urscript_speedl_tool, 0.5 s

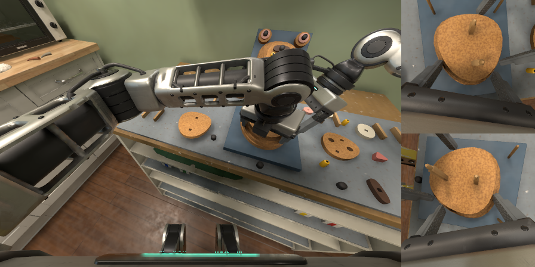R 256 285 294, -43 91 -1, 0 1 100, 98. L 176 285 251, 28 90 34, 79 -1 -61, 100. Base. Head 0 50. Camera 352, 0 77 64, 100 0 0

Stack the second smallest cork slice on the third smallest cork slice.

speedl(in_tool([0.001, 0.006, -0.023, 0.00, 0.00, 0.00]), a=5) # right
rq_move(27) # right
speedl(in_tool([-0.004, -0.047, -0.054, -0.08, -0.05, 0.18]), a=5) # left
rq_move(64) # left
set_base([0.000, 0.000, 0.000])
set_head([0.00, 0.00])
